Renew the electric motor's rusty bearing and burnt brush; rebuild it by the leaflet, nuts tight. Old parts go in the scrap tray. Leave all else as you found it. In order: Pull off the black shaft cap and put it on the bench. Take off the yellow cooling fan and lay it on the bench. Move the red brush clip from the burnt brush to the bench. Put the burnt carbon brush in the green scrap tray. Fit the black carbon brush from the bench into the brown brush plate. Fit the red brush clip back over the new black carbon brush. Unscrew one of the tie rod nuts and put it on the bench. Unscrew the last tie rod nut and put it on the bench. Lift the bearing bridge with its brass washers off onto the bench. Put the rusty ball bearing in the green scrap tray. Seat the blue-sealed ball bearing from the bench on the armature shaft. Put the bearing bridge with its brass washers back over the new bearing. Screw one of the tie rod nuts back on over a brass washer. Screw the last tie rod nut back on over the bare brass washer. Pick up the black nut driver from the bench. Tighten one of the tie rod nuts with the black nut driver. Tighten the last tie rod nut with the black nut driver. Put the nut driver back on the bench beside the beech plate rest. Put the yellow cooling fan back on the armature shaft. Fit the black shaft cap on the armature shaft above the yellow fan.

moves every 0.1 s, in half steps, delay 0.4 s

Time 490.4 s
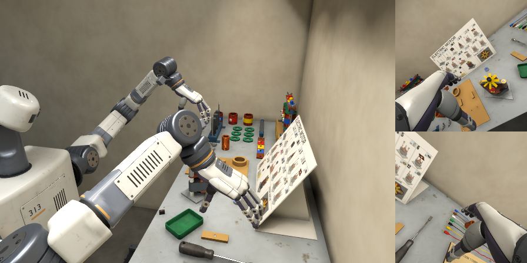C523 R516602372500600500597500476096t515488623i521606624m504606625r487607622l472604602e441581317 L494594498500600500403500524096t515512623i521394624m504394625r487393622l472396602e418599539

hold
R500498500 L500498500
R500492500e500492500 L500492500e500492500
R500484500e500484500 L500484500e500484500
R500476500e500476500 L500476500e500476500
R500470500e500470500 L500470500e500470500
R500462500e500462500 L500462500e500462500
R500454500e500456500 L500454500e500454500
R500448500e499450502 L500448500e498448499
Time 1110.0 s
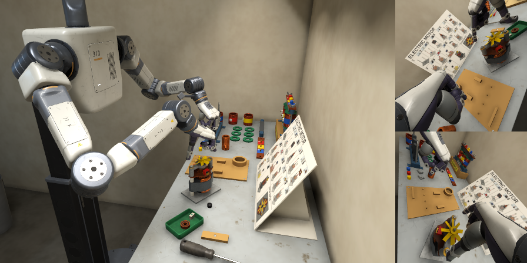C523 R504618472500600506586497550061t515493624i515596626m506543574r490540566l478539559e433591393 L511622531497600501428497569000t521457580i518456623m506456574r490459566l478461560e440590606

R514592452496500499500t500502498i500489500
R505598476t500508500i500495500
R503590486499500497500t500511500i500494500
R500576494t500511500
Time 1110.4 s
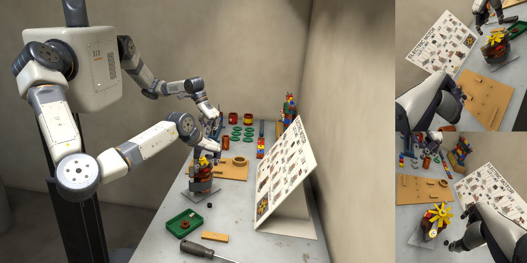C523 R508628456501600504586497550043t515504625i515580626m506543574r490540566l478539559e427588385 L511622531497600501428497569000t521457580i518456623m506456574r490459566l478461560e440589605

R499562497t500510500
R500544500498500499500t500500499i500497499
R500532500t500503499i501493498m500500499r500500499l501501499
R500516500t500501500i500499500m500500501r500501500l501500500
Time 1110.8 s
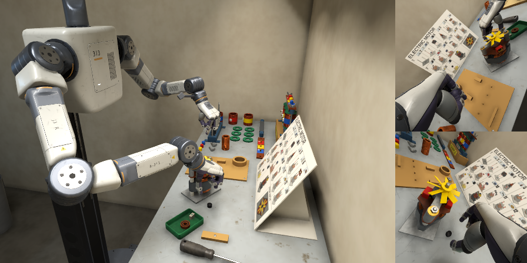C523 R509646452502600503586497551029t515514625i515573626m506543574r490540566l478539559e423592387 L511622531497600501428497569000t521457580i518456623m506456574r490459566l478461560e440589606

Rt500506500i500497500m500501500
Rt500509499i500494499m500500497r500500498l500500498
Rt500502500i500501500m500501500r500500501l500500501
Rt499500500i499505500m500500501r500500501l500500501
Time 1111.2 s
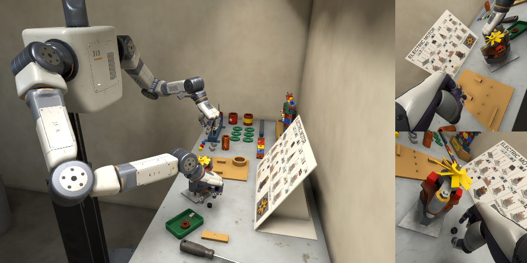C523 R509653452502600502586498551023t515518624i516568625m506543573r490540565l479539559e422594389 L511622531497600501428497569000t521457580i518456623m506456574r490459566l478461560e440589605

R502504501i499506501
R504512501
R504518501
R503522499
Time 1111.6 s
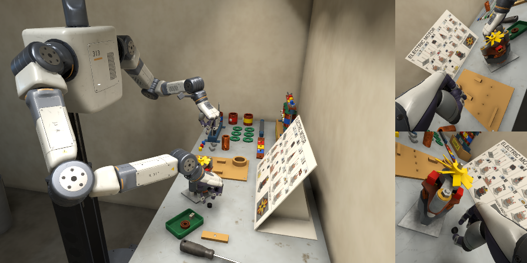C523 R509653452502600502586497551018t515523624i515568625m506544573r490540566l479539559e422594389 L511622531497600501428497569000t521457580i518456623m506456574r490459566l478461560e440589605

R503522499
R500518500
R500510500
R500504500
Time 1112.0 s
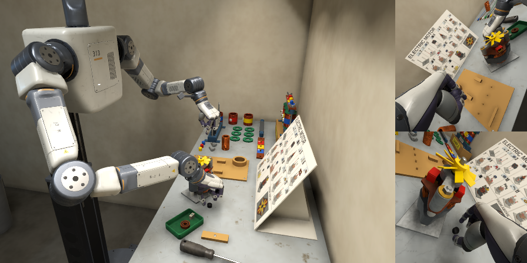C523 R510656452502600502586497551020t515522624i515571625m506544574r490541566l479539560e423595391 L511622531497600501428497569000t521457580i518456623m506456574r490459566l478461560e440589605

hold
Rt500505500i500495500
hold
Ri500495500
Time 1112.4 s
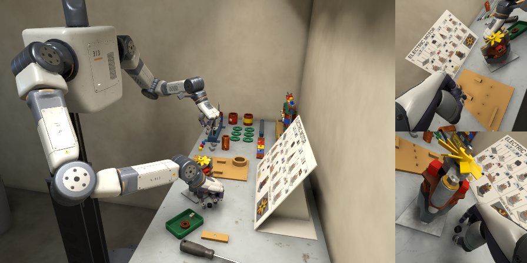C523 R510659452502600502586497551020t515522624i515571625m506544574r490541566l479539560e423595391 L511622531497600501428497569000t521457580i518456623m506456574r490459566l478461560e440589605

Rt500504500i500495500
Ri500495500
Rt500503500i500495500
Rt500504500i501495500
Ri501495500
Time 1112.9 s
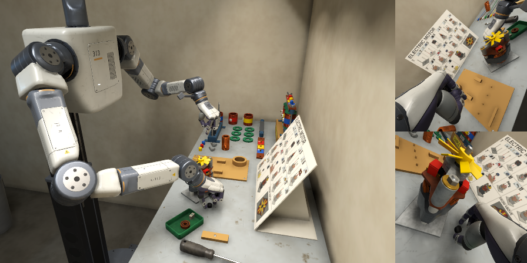C523 R510659452502600502586497551013t515527624i515566625m506544574r490541566l479539560e423595392 L511622531497600501428497569000t521457580i518456623m506456574r490459566l478461560e440589605

Rt500499500i500498500
Rt501505498i501493497m500500499r500500499l500500499
Rt501512496i502487495m500500497r500500497l500500497
Rt502518495i503484494l501500497
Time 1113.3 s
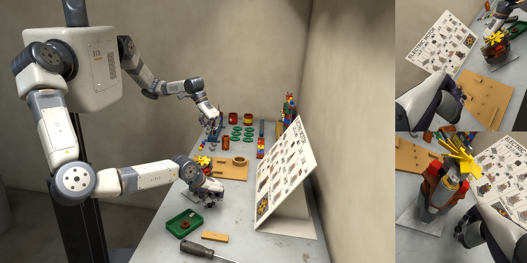C523 R510659452502600502586497551007t515530624i516561626m506544574r490541566l479539560e423595392 L511622531497600501428497569000t521457580i518456623m506456574r490459566l478461560e440589605

Rt502517495m500500497r500500497
Rm500500497r500500497l501501497
Rm500500497
Rm500500497r500500497
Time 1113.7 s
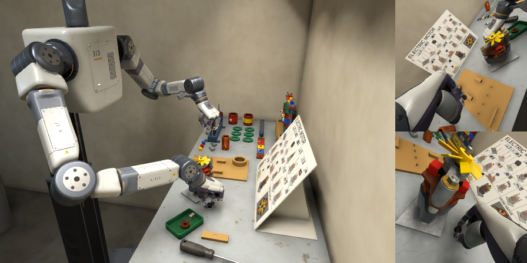C523 R510659452502600502586497551006t515530624i516558625m506544572r490541564l479539558e423595392 L511622531497600501428497569000t521457580i518456623m506456574r490459566l478461560e440589605

Rm500500497r500500497l500500498
hold
Rm500500497r500501497l500500498
hold
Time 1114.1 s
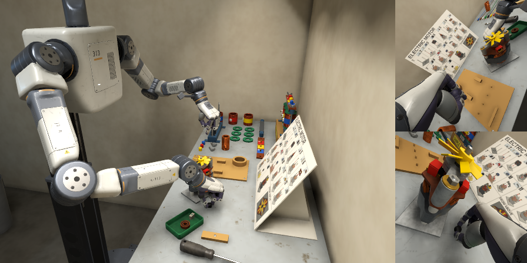C523 R510659452502600502586497551005t515531624i517559625m506544568r490540561l479540555e423595392 L511622531497600501428497569000t521457580i518456623m506456574r490459566l478461560e440589605

R500494500
R500480500m500501498r499501499l500501499
R500460500
R500444500
R501426503r500501499l500501499
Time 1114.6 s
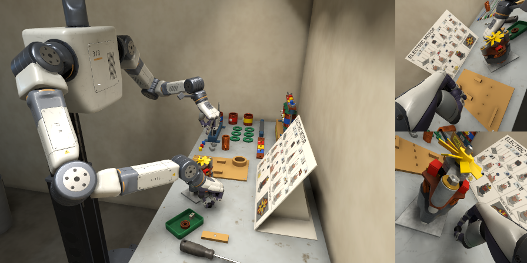C523 R510659452502600502586497551005t515531624i517559625m507544565r490541557l479540552e423595391 L511622531497600501428497569000t521457580i518456623m506456574r490459566l478461560e440589605

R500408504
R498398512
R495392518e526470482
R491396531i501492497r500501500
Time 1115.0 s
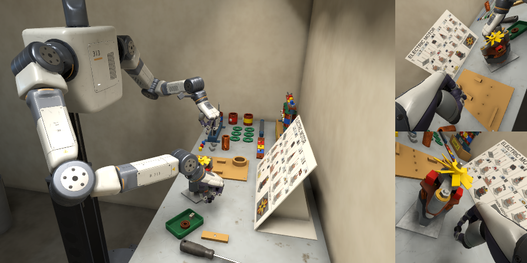C523 R510650452502600502586497551006t515531624i517559625m507545563r490542557l478541551e423593389 L511622531497600501428497569000t521457580i518456623m506456574r490459566l478461560e440589605

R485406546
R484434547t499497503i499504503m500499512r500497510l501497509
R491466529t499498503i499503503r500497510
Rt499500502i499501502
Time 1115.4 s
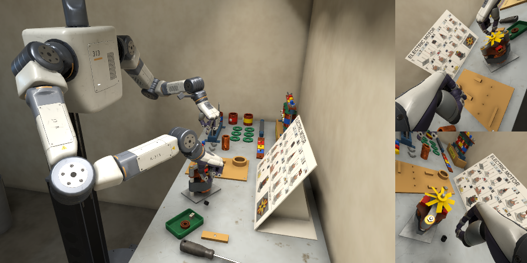C523 R509629455502600502586497551000t516540622i518550623m507545563r490543556l478542551e428588385 L511622531497600501428497569000t521457580i518456623m506456574r490459566l478461560e440589605

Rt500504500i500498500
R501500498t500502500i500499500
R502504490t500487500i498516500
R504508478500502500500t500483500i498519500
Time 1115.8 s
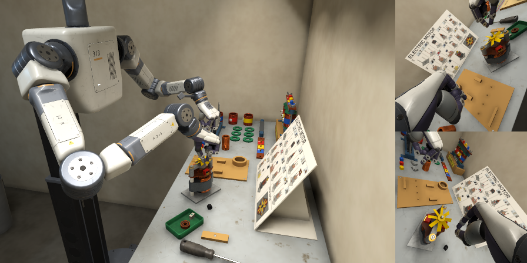C523 R507618462502600502586497551000t515537624i517553626m507544573r490540565l479539559e432587388 L511622531497600501428497569000t521457580i518456623m506456574r490459566l478461560e440589606

R509520460500506500500i499516499
R512534447500508500500
R512562447500510500500
R509588459501510498500
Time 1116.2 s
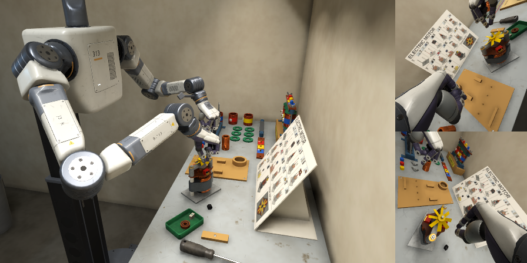C523 R507618461502600502586497551004t515533625i516559626m507544575r490540566l479539560e431587387 L511622531497600501428497569000t521457580i518456623m506456574r490459566l478461560e440589605

R505600476501508498500
R502598488499506497500
R500584496499506497500
R499570497
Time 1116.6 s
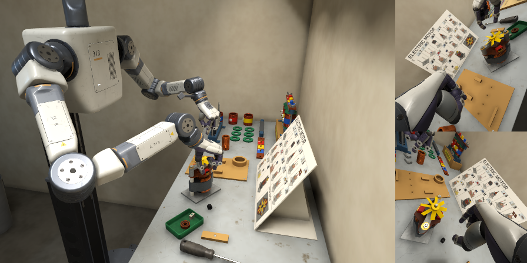C523 R509627451502600502589497546020t515523624i515571625m507544575r490540566l479539560e425589384 L511622531497600501428497569000t521457580i518456623m506456574r490459566l478461560e440589606

R501552498500502500500
R500536500
R500520500
R500508500
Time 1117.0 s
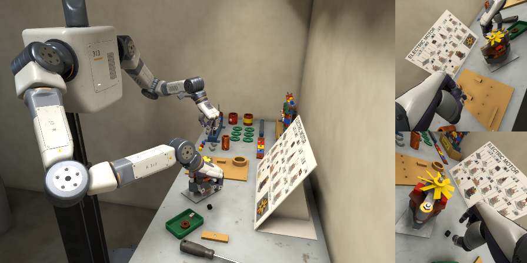C523 R510646449503600501591496541021t515522624i515571625m507544575r490540566l479539560e420594388 L511622531497600501428497569000t521457580i518456623m506456574r490459566l478461560e440589606

hold
R500500500
hold
R500500500498502499500t500501500i500499500
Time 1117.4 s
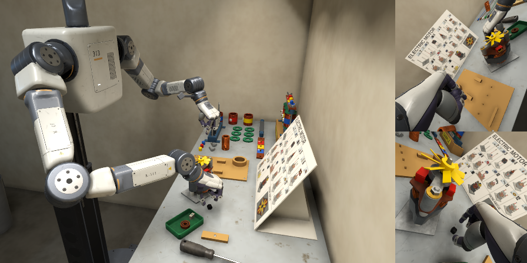C523 R510653448503600501591497541021t515522624i515571625m507544575r490540566l479539560e420595389 L511622531497600501428497569000t521457580i518456623m506456574r490459566l478461560e440589605

R500502500496504499500
R499502502493506497500
R499504504487508495500
R500506506483510494500
R500508504479514492500
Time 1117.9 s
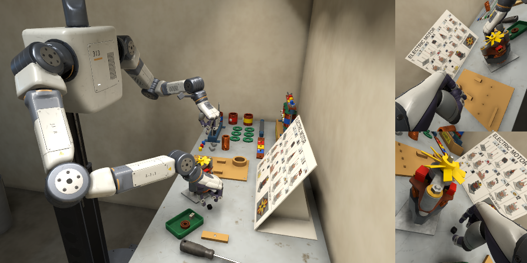C523 R510653448504600500592497540020t515523624i515570625m507544575r490540566l479539560e419596390 L511622531497600501428497569000t521457580i518456623m506456574r490459566l478461560e440589605

R500506504479514492500
R499506504483512494500
R499504504485510494500
R499504502488508498500
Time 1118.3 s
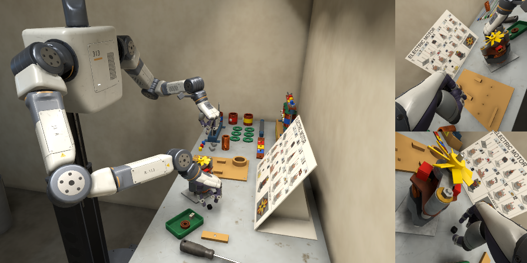C523 R510654449507599489594497534019t515523624i515570625m507544575r490540566l479539560e419599394 L511622531497600501428497569000t521457580i518456623m506456574r490459566l478461560e440589605

R501502503493504497500
R500502500496502499500
hold
hold
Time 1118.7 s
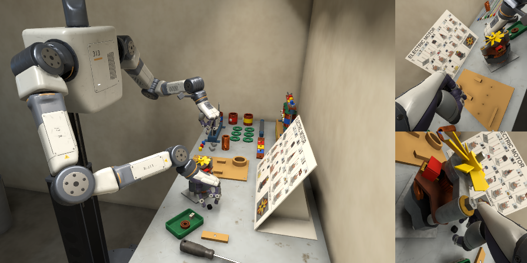C523 R510655449510597478596497527019t515523624i515570625m507544575r490540566l479539560e418602399 L511622531497600501428497569000t521457580i518456623m506456574r490459566l478461560e440589606

R502508501
R501516503500498500500
R501520503
R499516502
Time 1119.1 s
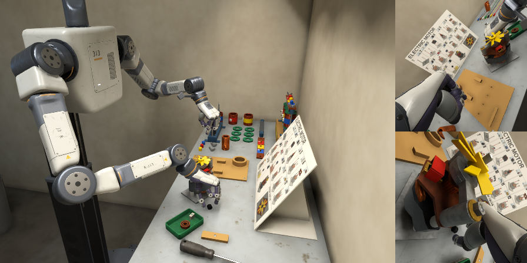C523 R510655449510597476597496526019t515523624i515570625m507544575r490540566l479539560e418603400 L511622531497600501428497569000t521457580i518456623m506456574r490459566l478461560e440589606

R500510500
hold
hold
Rt501505500i500496500
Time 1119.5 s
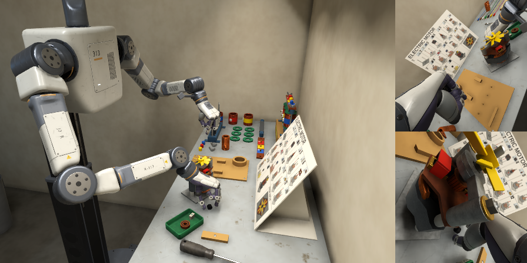C523 R510658449510597476596496527019t515523624i515570625m507544575r490540566l479539560e418603401 L511622531497600501428497569000t521457580i518456623m506456574r490459566l478461560e440589606

hold
Ri500496500
Rt501506500i500496500
Ri500496500
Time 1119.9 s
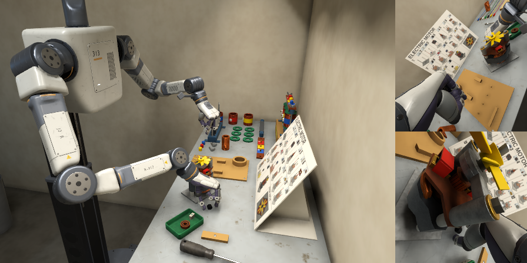C523 R510659449510597476596496527019t515523624i515569625m507544575r490540566l479539560e418603401 L511622531498600501428497569000t521457580i518456623m506456574r490459566l478461560e440589605

Rt501506500i500496500
Rt501506499i500496500
Rt501507499i500496500
Rt501506499i501495500
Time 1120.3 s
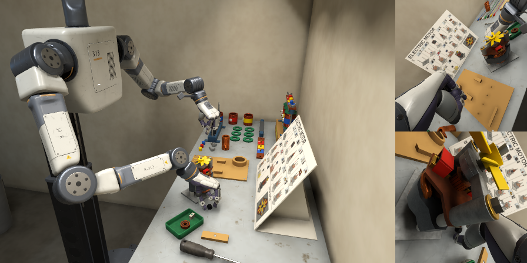C523 R510659449510597476596497527012t514527625i515564625m507544575r490540566l479539560e418603401 L511622531498600501428497569000t521457580i518456623m506456574r490459566l478461560e440589605

Rt501501500i500499500
Rt501508498i501492498m500499498r500500499l500500499
Rt502515495i502485494m500500497r500500497l500500497
Rt503521493i504481492l501500497
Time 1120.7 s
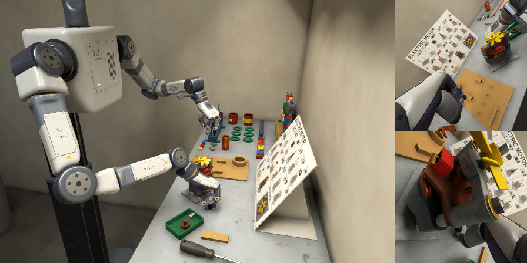C523 R510659449510597476596496527006t514531625i516561626m507544575r490540566l479539560e418603401 L511622531497600501428497569000t521457580i518456623m506456574r490459566l478461560e440589605

Rm500500497r500500497
Rt503521493i503482493m500500497r500500497l501501497
Rm500500497
Rm500500497r500500497
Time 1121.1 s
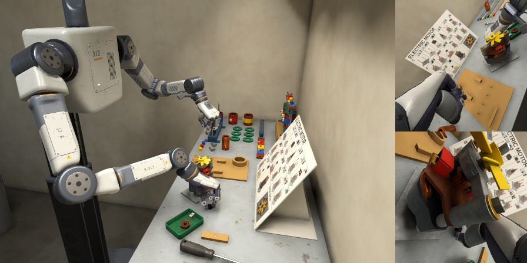C523 R510659449510597476596496527004t514532624i516558625m507544572r490540563l479539557e418603401 L511622531497600501428497569000t521457580i518456623m506456574r490459566l478461560e440589605

Rt504521493m500500497r500501497l500500498
hold
Rt505520493m500500497r500501497l500501498
R501498498502500501500
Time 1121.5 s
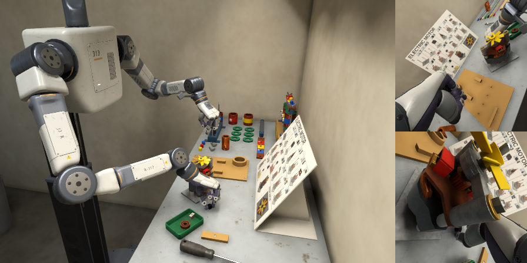C523 R510659449510597476596496527004t514533624i518558625m507544569r490540560l479540554e418603401 L511622531497600501428497569000t521457580i518456623m506456574r490459566l478461560e440589606

R501488496507500503500m500500497r499501498l500501499e504490484
R502476494518500505500t504517494i501485494m500501498l500501499
R502466494525498507500t503511497i500490497m500501498r500501499
R501460492531498508500t502509497i499492497r500502499l500501499
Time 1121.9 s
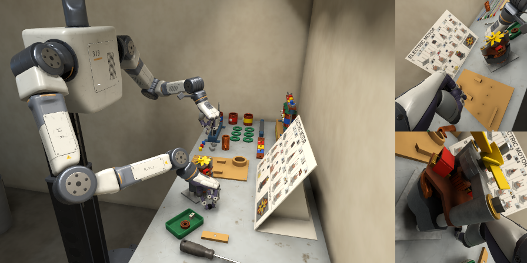C523 R510659449510597477596497527004t514533624i518558625m507544565r490541557l479540552e418603401 L511622531497600501428497569000t521457580i518456623m506456574r490459566l478461560e440589606

R501458492535498509500
R503460493537498510500
R502460494536498512500
R501462496536500512500
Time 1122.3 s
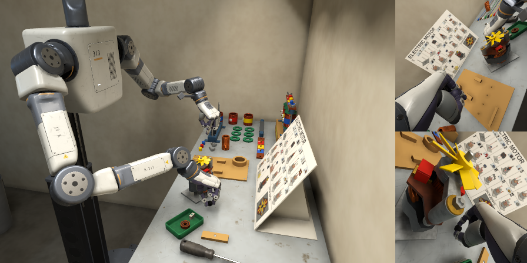C523 R510653449506600492596497527005t517533624i516559626m507545563r490542556l478542551e418600395 L511622531497600501428497569000t521457580i518456623m506456574r490459566l478461560e440589606

R501462498537500510500
R501460498537498510500
R501460498537498510500
R500460500536498512500t500509498
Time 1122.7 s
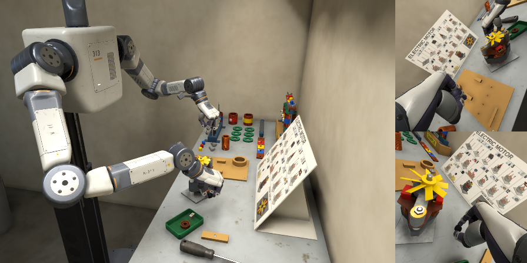C523 R510645449498598517596497527005t517532624i516559625m507545563r490543556l478542551e418595388 L511622531497600501428497569000t521457580i518456623m506456574r490459566l478461560e440589606

R499460502536500512500
R500460504537500510500
R498462506537498510500
R497462507537498510500
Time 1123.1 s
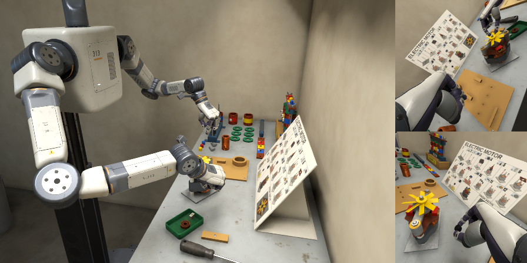C523 R510636449491590542596497527005t516532624i516559625m507545563r490543556l478542551e418592384 L511622531497600501428497569000t521457580i518456623m506456574r490459566l478461560e440589605

R498464512537498510500
R495466518536498512500
R494466521536498512500
R493468525537500510500t499510497
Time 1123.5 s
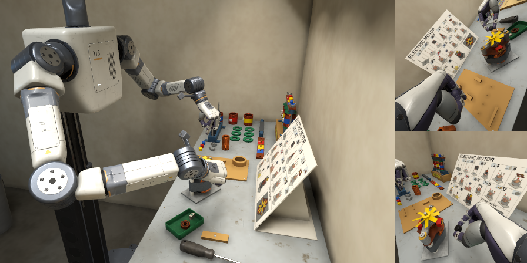C523 R509628451485576563596496527005t516532624i516559625m507545563r490543556l478542551e417591383 L511622531497600501428497569000t521457580i518456623m506456574r490459566l478461560e440589605

R491472531537500510500
R489480541537498510500
R487486551537498510500
R484496560532498512500e495526536
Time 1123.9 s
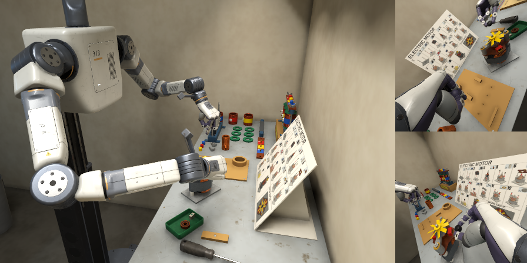C523 R508620456480556580596496527005t516532624i516559625m507545563r490543556l478542551e416594386 L511622531497600501428497569000t521457580i518456623m506456574r490459566l478461560e440589605

R484504558523500513500e495522530
R489512547515500510500e497516525
R491518529e497514518
R495516513503500503500e498508512
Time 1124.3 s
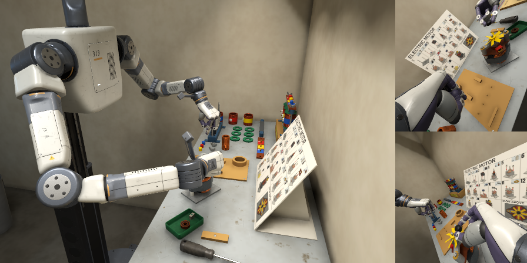C523 R505616466476533591596497527005t514532624i516559625m507545563r490543556l478542551e415600393 L511622531497600501428497569000t521457580i518456623m506456574r490459566l478461560e440589605

hold
hold
hold
hold
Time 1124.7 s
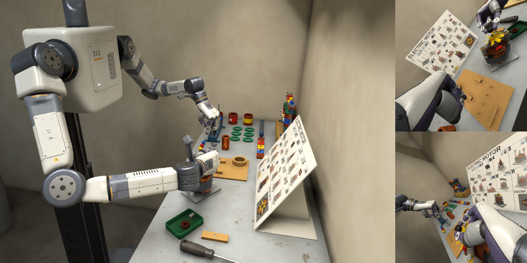C523 R503618473474525593596500527005t514532624i516559625m507545563r490543556l478542551e414603397 L511622531497600501428497569000t521457580i518456623m506456574r490459566l478461560e440590606

hold
R502500501
R503500499
hold
Rt502509497
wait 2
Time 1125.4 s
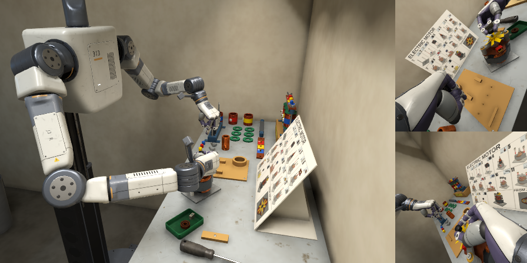C523 R503619473474525593596500527005t514532624i516559625m507545563r490543556l478542551e414603397 L511622531497600501428497569000t521457580i518456623m506456574r490459566l478461560e440589606

R497504501
R497510501t501508498i501493498
R497512501m500500501r500500501l500500501
R500512500r500499501
